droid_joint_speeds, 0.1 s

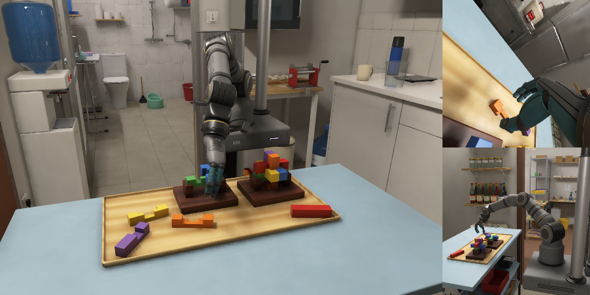R joints 40 50 26 66 -38 34 8, 615 -269 917, -8 -19 -98, 96 -27 -3, 47, tips 13 10 105, 17 69 105, 3 69 106. Torso joints 525. Base. Camera 1279 -461 1274, -89 29 -35, 31 95 0

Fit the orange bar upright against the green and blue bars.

[-0.29, 0.31, -0.35, -0.20, -0.23, -0.11, 0.37, 0.41, 0.000, 0.000, 0.000, 0.000, 0.000, 0.000, 0.000, 0.000, 0.000, 0.000, 0.000, 0.000, 0.00]
